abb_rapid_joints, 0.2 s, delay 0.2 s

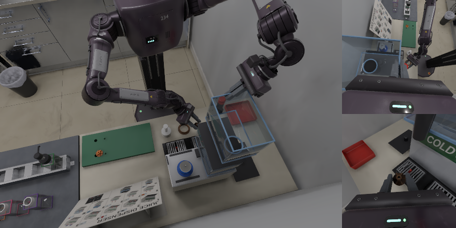R joints 80 26 -121 104 -7 -36 -81, 500 58 123, 55 50 -67, 67 -74 0, 36. L joints 132 21 -129 61 -51 76 -125, 600 86 527, -10 -61 -79, -99 16 0, 3. Torso joints 800. Base. Camera 856 -222 1068, -44 16 -88, 39 92 -2
T_ROB_R: MoveAbsJ [80.3,26.3,-120.8,104.1,-7.4,-35.9,-80.5], vmax, fine, tool0;
T_ROB_R: g_MoveTo 35.7;
T_ROB_L: MoveAbsJ [132.2,20.8,-129.1,60.7,-50.6,76.5,-124.8], vmax, fine, tool0;
T_ROB_L: g_MoveTo 2.8;
Set_torso [799.6];
Set_base [0.0,0.0,0.0];

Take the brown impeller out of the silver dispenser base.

T_ROB_R: MoveAbsJ [72.4,15.2,-125.7,92.2,1.4,-32.7,-86.3], vmax, fine, tool0;
T_ROB_R: g_MoveTo 25.8;
T_ROB_L: MoveAbsJ [132.4,21.4,-128.5,61.3,-50.6,75.6,-124.9], vmax, fine, tool0;
T_ROB_L: g_MoveTo 0.0;
